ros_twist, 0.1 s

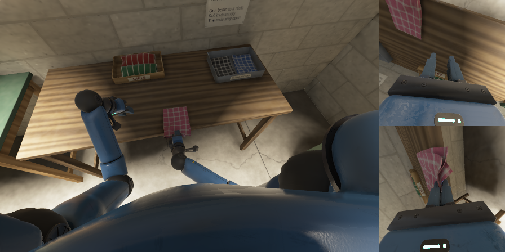R 470 -16 9, 86 -6 -50, -50 4 -87, 8. L 545 201 177, 37 -24 -90, 0 97 -26, 30. Base. Camera 94 -13 770, 47 -9 -88, -19 -98 0

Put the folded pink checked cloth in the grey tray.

right_twist: {linear: {x: 0.020, y: -0.004, z: 0.060}, angular: {x: -0.02, y: 0.08, z: 0.00}}
right_gripper: {position: 0.005}
left_twist: {linear: {x: 0.000, y: 0.000, z: 0.000}, angular: {x: 0.00, y: 0.00, z: 0.00}}
left_gripper: {position: 0.030}
cmd_vel: {linear: {x: 0.000, y: 0.000}, angular: {z: 0.00}}
